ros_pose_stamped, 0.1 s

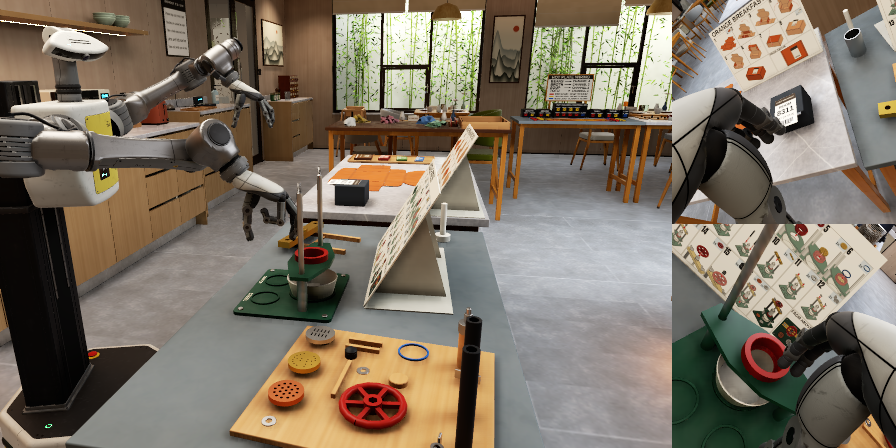R 602 -487 160, 2 -1 -100, 99 -10 2, 75, tips 11 5 134, 26 97 135, 7 97 135, -11 43 71. L 551 199 333, 0 0 -100, -100 0 0, 104, tips 9 10 133, 25 -112 135, 6 -113 135, -11 -113 131. Base. Camera 607 -1523 492, 13 95 -29, 99 -13 -1
right_pose: {position: {x: 0.6016, y: -0.4866, z: 0.1604}, orientation: {x: 0.741, y: 0.671, z: 0.005, w: 0.010}}
right_gripper: {position: 0.0755}
right_thumb: {thumb_x: 0.0112, thumb_y: 0.0054, thumb_z: 0.1336}
right_index: {index_x: 0.0256, index_y: 0.0968, index_z: 0.1353}
right_middle: {middle_x: 0.0072, middle_y: 0.0975, middle_z: 0.1354}
right_ring: {ring_x: -0.0108, ring_y: 0.0432, ring_z: 0.0709}
left_pose: {position: {x: 0.5510, y: 0.1987, z: 0.3330}, orientation: {x: 0.707, y: -0.707, z: -0.001, w: 0.000}}
left_gripper: {position: 0.1037}
left_thumb: {thumb_x: 0.0088, thumb_y: 0.0099, thumb_z: 0.1331}
left_index: {index_x: 0.0249, index_y: -0.1125, index_z: 0.1348}
left_middle: {middle_x: 0.0065, middle_y: -0.1126, middle_z: 0.1353}
left_ring: {ring_x: -0.0114, ring_y: -0.1132, ring_z: 0.1313}
base: {forward: 0.0000, left: 0.0000, turn_left: 0.000}

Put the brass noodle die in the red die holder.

right_pose: {position: {x: 0.5583, y: -0.5113, z: 0.1605}, orientation: {x: 0.750, y: 0.662, z: 0.001, w: 0.006}}
right_gripper: {position: 0.0665}
right_thumb: {thumb_x: 0.0117, thumb_y: 0.0149, thumb_z: 0.1337}
right_index: {index_x: 0.0251, index_y: 0.0917, index_z: 0.1353}
right_middle: {middle_x: 0.0067, middle_y: 0.0929, middle_z: 0.1349}
right_ring: {ring_x: -0.0108, ring_y: 0.0439, ring_z: 0.0705}
left_pose: {position: {x: 0.5514, y: 0.1986, z: 0.3339}, orientation: {x: 0.707, y: -0.707, z: -0.001, w: 0.000}}
base: {forward: -0.0001, left: 0.0002, turn_left: 0.000}
